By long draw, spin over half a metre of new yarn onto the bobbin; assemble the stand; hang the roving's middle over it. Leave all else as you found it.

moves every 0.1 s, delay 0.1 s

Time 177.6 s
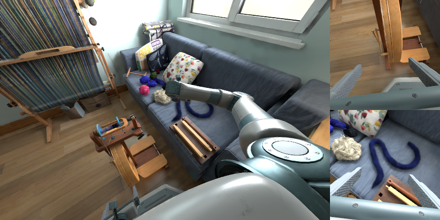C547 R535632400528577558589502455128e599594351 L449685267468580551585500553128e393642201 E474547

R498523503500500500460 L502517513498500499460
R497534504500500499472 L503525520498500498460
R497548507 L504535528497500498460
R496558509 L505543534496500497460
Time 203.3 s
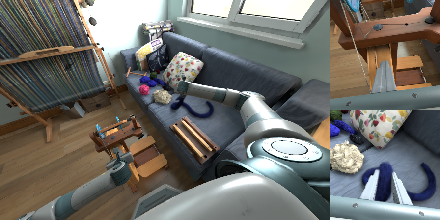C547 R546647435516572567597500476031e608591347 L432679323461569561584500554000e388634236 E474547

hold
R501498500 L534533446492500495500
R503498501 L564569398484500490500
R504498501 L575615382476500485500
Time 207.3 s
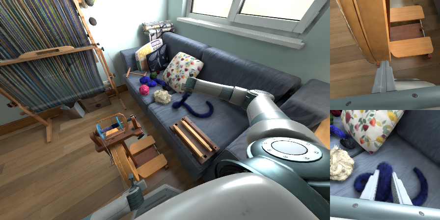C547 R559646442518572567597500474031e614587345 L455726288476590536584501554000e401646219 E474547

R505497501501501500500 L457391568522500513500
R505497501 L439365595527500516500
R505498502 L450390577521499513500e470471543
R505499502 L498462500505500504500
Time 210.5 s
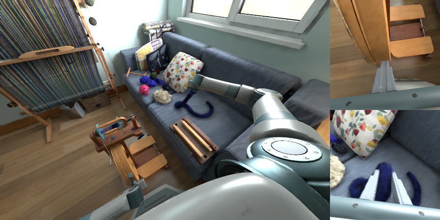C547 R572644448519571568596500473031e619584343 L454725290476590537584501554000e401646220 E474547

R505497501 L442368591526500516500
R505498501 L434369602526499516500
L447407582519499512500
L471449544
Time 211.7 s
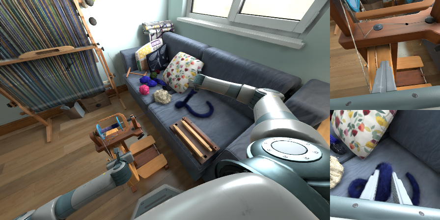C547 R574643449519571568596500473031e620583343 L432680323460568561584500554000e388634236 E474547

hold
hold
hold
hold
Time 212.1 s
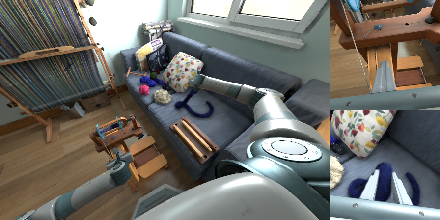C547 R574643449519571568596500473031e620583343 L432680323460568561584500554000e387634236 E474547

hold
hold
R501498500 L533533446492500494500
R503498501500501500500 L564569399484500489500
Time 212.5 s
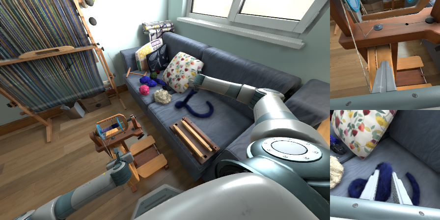C547 R574643449519571568596500473031e620583343 L432680323460568561584500554000e387634236 E474547

R504497501 L575615383476500484500
R505496501 L561642404473500483500
R504498501 L533624444477500486500e524516481
R504499502 L510575479486500491500
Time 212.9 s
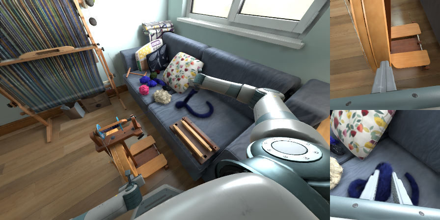C547 R575643450520571567596500472031e620583343 L453715292472586542584501554000e397644222 E474547

R504499502 L488497516501500500500
R505497501 L471429545514500508500
R505497501 L452383575523500514500
R505497501 L436363600527500517500
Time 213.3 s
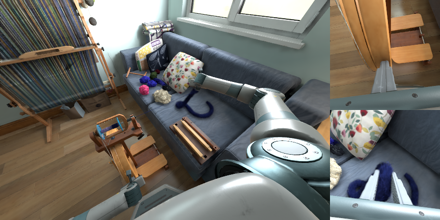C547 R576643450520571567596500472031e620583343 L450716295473586542584501554000e398644222 E474547

R505498501 L456401566519499512500
R505499502 L509479483502500501500
R505498501501501499500 L550560419486500491500
R505495500 L559619405477500486500
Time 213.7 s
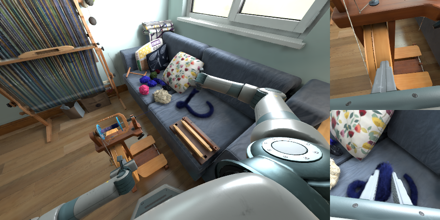C547 R578643451520571567596500472031e621582342 L442690308465576555584500554000e391637231 E474547

R504496500 L543634430476500485500
R504499502500500500500 L519596467
R504500502 L498531501494500496500
R505498502 L477454535509500505500
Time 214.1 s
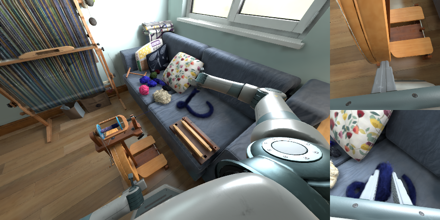C547 R580643452521571568596500471031e621582342 L454726288476590536584501554000e400646220 E474547

R505497501 L460400562520500512500
R505497501 L441368591526500516500
R505498501 L443379588524499515500e466468546
R505498502 L486447519509499506500e490491516
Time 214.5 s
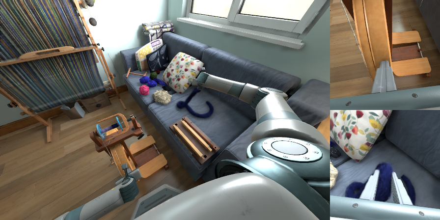C547 R581642453520571568596500471031e621582342 L440693312465576555584500554000e391638231 E474547

R505498502 L537527440492500495500
R505496500 L559600405480500488500
R505495500 L553638415475500485500
R505497501 L528615453480500487500
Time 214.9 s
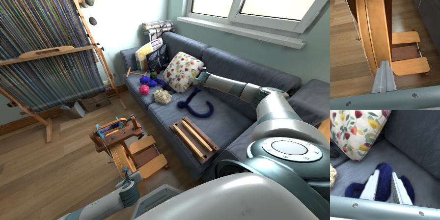C547 R583642453520571568596500471031e622581342 L450705296470583547584500554000e394642226 E474547

R504499503 L506561487489499492500
R504499502501501500500 L484481523504500501500
R505497501 L468418550517500510500
R505497501 L449377580525500515500
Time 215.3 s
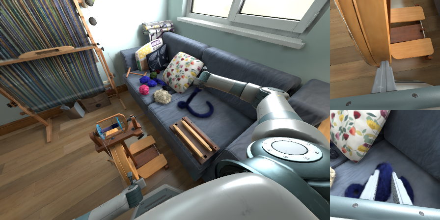C547 R584642454521571568596500471031e622581342 L452722292475589539584500554000e399645221 E474547

R506497501 L437365599526500516500
R505498502 L467417550515500509500
R505499502 L520493466498500499500
R505497501 L555575412484500490500
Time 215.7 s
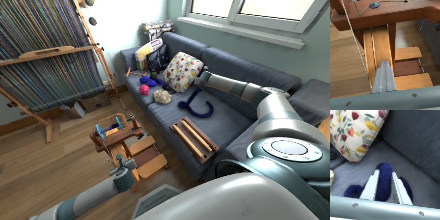C547 R586642454521571568596500470031e623581341 L438687314464574557584500554000e389636232 E474547

R505495499 L559628407476500485500
R505496500 L538630438477500486500e528520477
R504499502 L515586473e513508496
R504500502 L493514509498499498500
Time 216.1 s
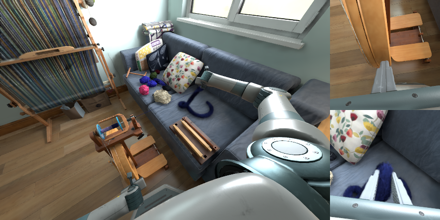C547 R588641455521570568595500470031e623580341 L454725288476590537584501554000e400646221 E474547

R504498502 L474441539512500507500
R505497501 L456391568522500513500
R505497501 L439365595526500516500
R505498501 L449390578521499513500
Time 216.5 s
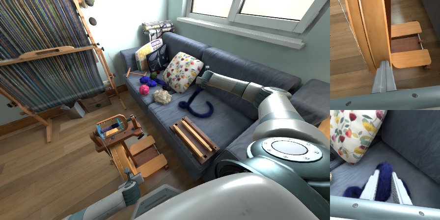C547 R589641456521570568596500470031e623580341 L447706300470583547585500553000e396643224 E474547

R504499502500501499500 L497463502505499504500
R505498501 L544544429489500494500
R505496500 L560610404479500487500
R505495500 L548637422476500485500
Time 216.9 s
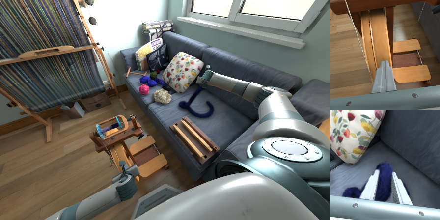C547 R591641456522570568595500470031e624580341 L446696302467579551584500554000e392639229 E474547

R504498501 L523606459482500488500
R504499502 L502547494491500494500
R504498502 L481467529506500503500
R505497501 L464408556518500511500
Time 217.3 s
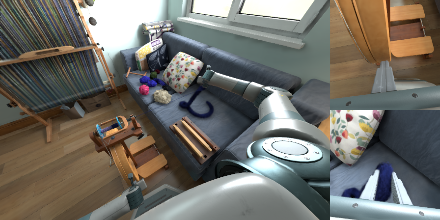C547 R592641457522570568595500469031e624580341 L454726289476590536584501554000e400646220 E474547

R505497501 L445372585526500515500
R505498501 L437370596526499516500e463464550
R505499502 L475433536512499508500
R505499502 L529511453495500497500
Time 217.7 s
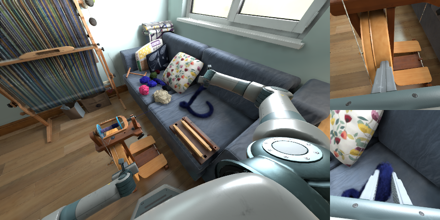C547 R594640458522570568595500470031e624580341 L438690314464575556584500554000e391638230 E474547

R506496500501501500500 L559589407482500489500
R506494499 L556635410476500485500
R505496500 L533623445479500487500
R504499502 L510574480
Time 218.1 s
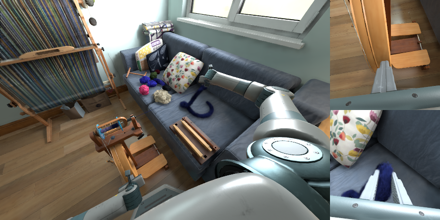C547 R596640459522570568595500469031e624579341 L452715292472586543584501554000e397643223 E474547

R504499502 L489497516500500499500
R504498502 L471429545514500508500
R505497501 L452383575523500514500
R505497501 L436363599527500517500
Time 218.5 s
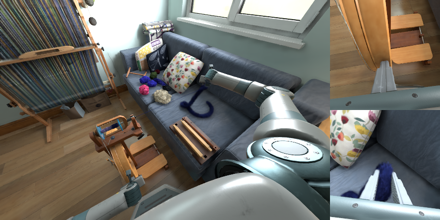C547 R597640459522570568595500469031e624579341 L450715295473586543585500553000e398644223 E474547

R505498501 L457403565518499511500
R505499502 L510479482502499501500
R505498501 L551560418486500491500
R506495499 L560620405477500486500
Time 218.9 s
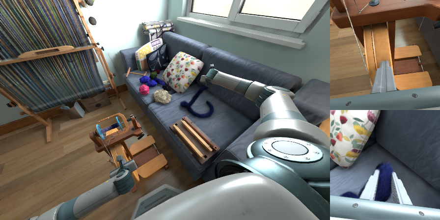C547 R599640459522570568595500469031e625579340 L442690308465576555584500554000e390637231 E474547

R505496500 L543634430476500486500e530522472
R504498502 L519596467e516510492
R504499503 L497531501495500496500
R505498502 L477454534509500505500
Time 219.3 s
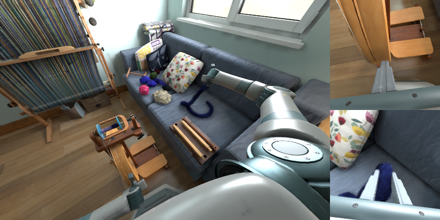C547 R600640460522570568595500469031e625579340 L454726288476590536584501554000e400645221 E474547

R505497501 L460400562520500512500
R505497500501501500500 L442368590526500516500
R504498500 L433370604526499516500
R503499501 L445408583518499511500
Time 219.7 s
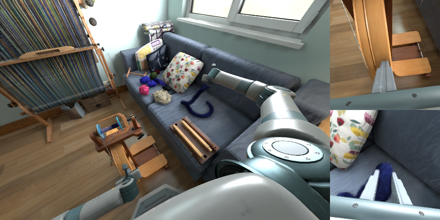C547 R602639461523570568595500468031e625578341 L442697308466578553585500553000e393641228 E474547

L471450544510500506500
L490480514
hold
hold
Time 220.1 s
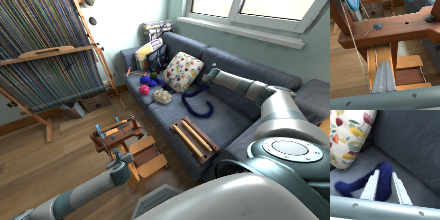C547 R603639461523569568595500468031e625578340 L432680323461569561584500554000e386633237 E474547

hold
R499499499
hold
hold
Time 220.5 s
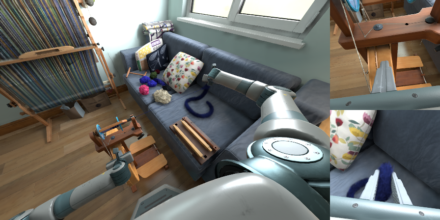C547 R603639461523570568595500468031e625578340 L432680323461568562584500554000e386633237 E474547

R502498499 L534532446492500495500
R503498500 L564568399483500490500
R504497501 L574614383476500485500
R505496500 L561642404473500483500
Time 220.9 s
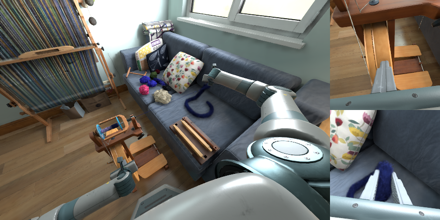C547 R603639461523570568595500468031e626578340 L443692306465577554585500553000e390637231 E474547

R504497501 L533625444478499486500
R504499502 L510575479
R504499502 L488498516500500499500
R505497501 L471429545514500508500
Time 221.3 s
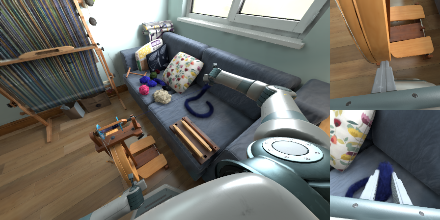C547 R605639462523570568595500468031e625578340 L454726289476590536584501554000e400645221 E474547

R505497501 L452383575523500514500e467474536
R505497501 L436363599527500517500e461463551
R505498501 L455403565518499512500
R504499502 L508479483502500502500
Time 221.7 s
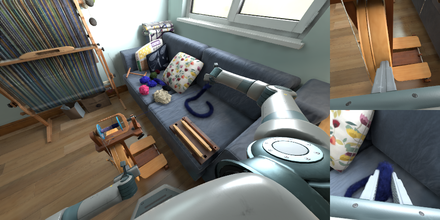C547 R606639463523569568595500468031e625578341 L440693312465576555584500554000e392639230 E474547

R505497501 L551560419486500491500
R506495499 L560619405478500486500
R506495500500501500500 L543634430476500485500
R504499502 L519596467
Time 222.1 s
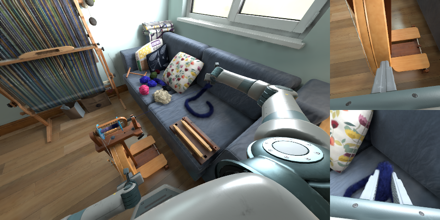C547 R608638463523569568595500468031e626577340 L451709294471585545584500554000e395642225 E474547

R503499502 L497531501494500496500
R504498501 L477454534509500505500
R506497500 L460400562520500512500
R506497501 L442368591526500516500
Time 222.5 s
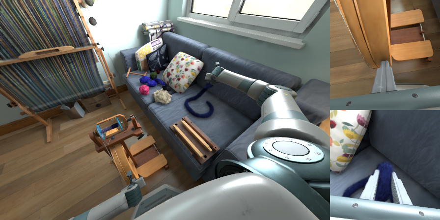C547 R609638464524570568594500467031e625577340 L451719294474588541585501553000e398644222 E474547

R505498501 L444379587524499514500
R504498502 L488447518509499505500
R504498501 L537527439492500495500e518517476
R505496500 L560600405480500488500
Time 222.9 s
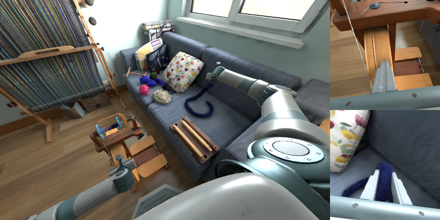C547 R611638464524570567594500467031e626577340 L439688312464575556584500554000e389636233 E474547

R506495499 L553637416475500485500
R505498501501500500500 L528614453480500488500
R504499502 L506562487489500492500
R504499502 L484482523504500501500
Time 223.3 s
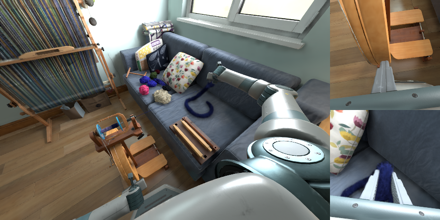C547 R613638465524570568594500467031e626577340 L454726288476590536584501554000e400645222 E474547

R505497501 L467419550516500509500
R505497500 L449377579524500515500
R505497501500501499500 L436364601527500517500
R505498501 L467417551516499510500
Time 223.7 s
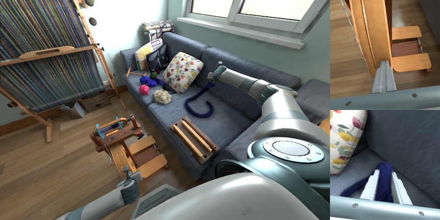C547 R614637466524569568594500467031e626577341 L445702304468581550584500554000e394641226 E474547

R504499502 L520495467499500499500
R505497500 L555576412484500490500
R506495499501500500500 L558628408476500485500
R505496500 L538629438477500486500
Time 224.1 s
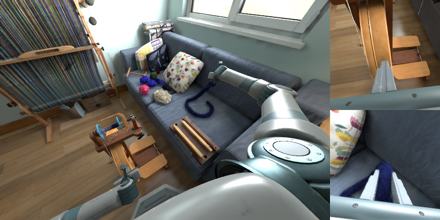C547 R616637466525569568594499466031e625577340 L448700298468581550584500554000e393640227 E474547

R504499502 L514585474e513508495
R504500502 L493515508497500497500e496496509
R505498501 L474441539512500506500e481485519
R506497500 L457391568522500513500
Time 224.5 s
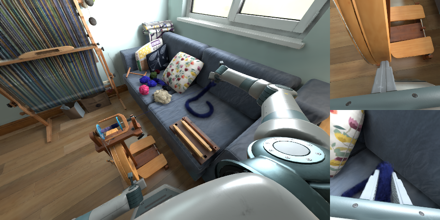C547 R618637467525569568594500466031e625577340 L453724290476590537584501554000e399645222 E474547

R505497500 L439364596527500517500
R505497501 L450391578521499513500
R504498502 L498463501505500503500
R504497502 L544545429489500493500
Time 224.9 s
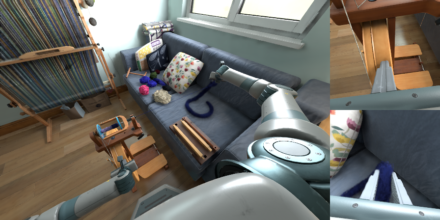C547 R620638468525569568594500466031e625577340 L438688314464574556584500554000e389636233 E474547

R505495500501501500500 L560610405479500487500
R506495499 L548637422476500485500
R505498501 L523605460482500488500
R504500502 L502547494491500494500
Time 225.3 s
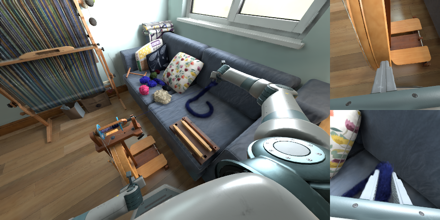C547 R621636468525569568594500466031e625577341 L453719290473588540584501554000e397644223 E474547

R504498501 L481468529506500503500
R505497500 L464409556518500511500
R506497500 L445373585525500516500
R506497501 L438370596526499516500
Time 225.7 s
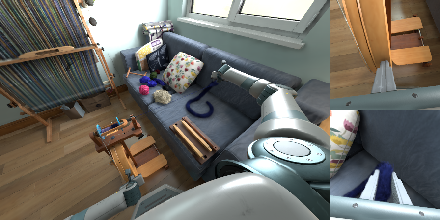C547 R622637469525569568594500466031e625576341 L449711297471585545585501553000e396643224 E474547

R505498502 L476432536512499507500e485485523
R504498502 L529511453496500497500e513513483
R504496500 L558588408482500489500
R505495499 L556634411476500485500
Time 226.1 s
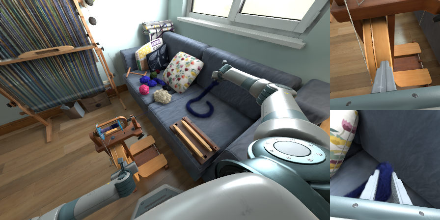C547 R624636469525569568594500465031e625576341 L447697300468580551584500554000e393640227 E474547

R505496500 L532622446479500487500
R504499502 L510574480
R504499502500501500500 L488498516500500499500
R505498501 L471429545514500508500
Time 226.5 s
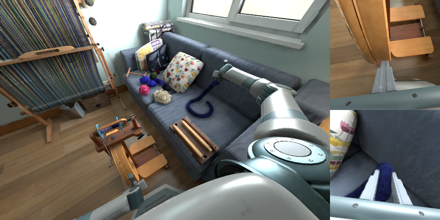C547 R626636470525569568594500465031e625576341 L454727288476590536584501554000e400645222 E474547

R505497500 L453384574523500514500
R506497500 L436362599527500517500
R506498501 L457402565519499512500
R505498501 L509478483502500501500
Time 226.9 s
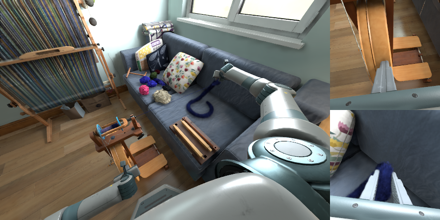C547 R627636471526569568594500465031e624576342 L440693312465576555584500554000e391639230 E474547

R505497501 L551561419486500491500
R506495499 L560620406477500486500
R505496499 L543635430476500485500
R504499501 L519596467e516511491
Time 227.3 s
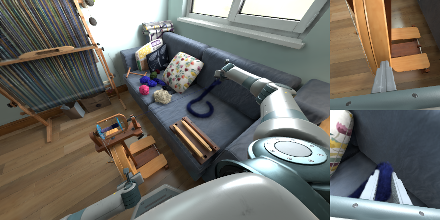C547 R629635471526569568594500465031e624576342 L451710294471585545584501554000e395642225 E474547

R503499502 L497531501495500496500e499498506
R504498501 L478454534509500505500
R505497500 L460399561520500512500
R506497500501501500500 L442368591526500516500
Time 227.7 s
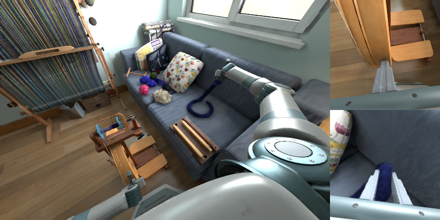C547 R631635472526569568594500465031e624576342 L449714296472586543585501553000e395642225 E474547

R505498500 L434370603526499516500
R503498501 L447408581519499511500
L471449543510500506500
hold
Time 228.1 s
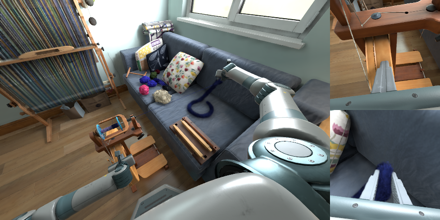C547 R632636472526569568593500464031e624576342 L433683321462571560584500554000e387634236 E474547

hold
L499497501
hold
hold
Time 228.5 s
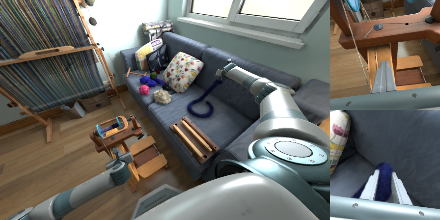C547 R632635472526568568593500464031e624576342 L432680323461569561584500554000e385632238 E474547

hold
hold
hold
hold
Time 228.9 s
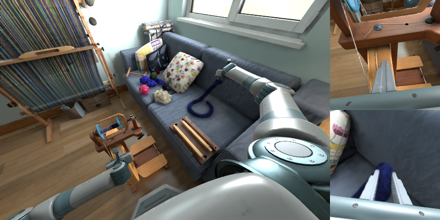C547 R632635472526568568593500464031e624576342 L432680323461569561584500554000e386632238 E474547

hold
hold
hold
R501498499 L534533446492500495500
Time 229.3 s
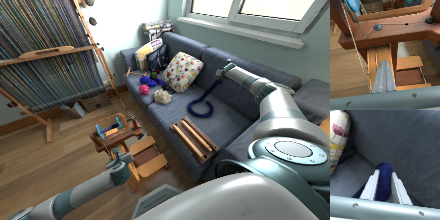C547 R632635472526568568593500464031e624576342 L432680323461569561584500554000e386632238 E474547

R503498500 L564569399484500490500
R504497500 L575615383476500485500
R505496500 L561641404473500483500
R505497500 L534624444477500486500
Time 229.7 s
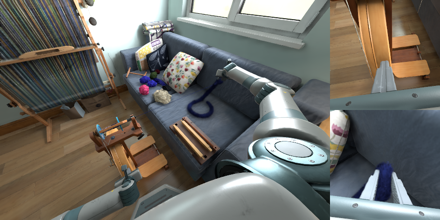C547 R633635473526568568593500464031e623576343 L449702298469581549584500553000e393640228 E474547

R504499502 L511575480486500491500
R504498501 L488498516501499499500
R504497501 L470429545514500508500
R505497500 L452383574523500514500e467473535
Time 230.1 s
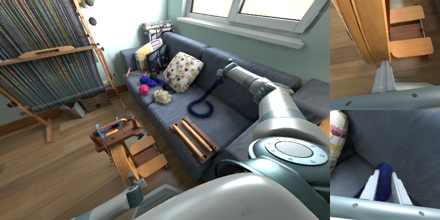C547 R635635473526568568593500464031e623576343 L453723291475589538584500554000e399645222 E474547

R505497500 L436362600527500517500e461462551
R505498501 L457400566520499512500e475474536
R505499501 L509477483503499502500e504504496
R505498501500501499500 L550560419487500492500e528528463
